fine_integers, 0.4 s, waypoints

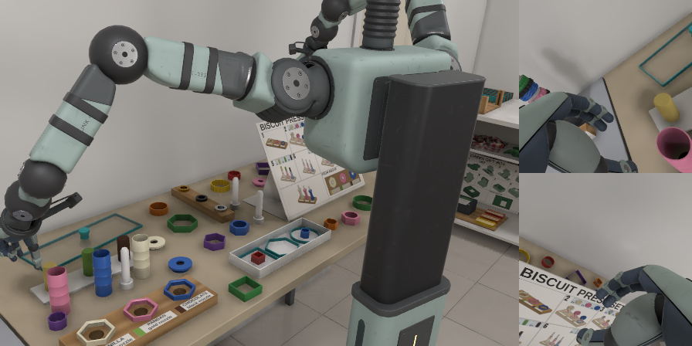R 446 -119 375, 0 1 -100, 97 -25 -1, 37, tips 13 15 105, 20 64 105, 5 64 105, -9 34 56. L 253 659 144, 8 -16 -98, -89 -46 0, 47, tips 13 -9 105, 20 -70 105, 6 -69 105, -8 -34 55. Base. Camera -671 754 681, 77 -52 -38, -54 -84 5
44631,-11890,37496,-24803,-19165,-3,3668,1269,1492,10467,1961,6418,10537,535,6422,10526,-858,3394,5561,25285,65855,14359,25928,-15762,2376,4747,1273,-940,10474,2034,-6973,10528,584,-6921,10547,-839,-3386,5536,0,0,0

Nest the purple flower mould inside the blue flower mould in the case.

44615,-11904,37502,-24798,-19159,-15,3694,1281,1477,10468,1958,6433,10538,530,6377,10533,-857,3416,5595,21882,62155,5411,27743,-12379,2971,4719,1279,-959,10474,2031,-6978,10526,580,-6871,10545,-842,-3404,5495,4,6,1
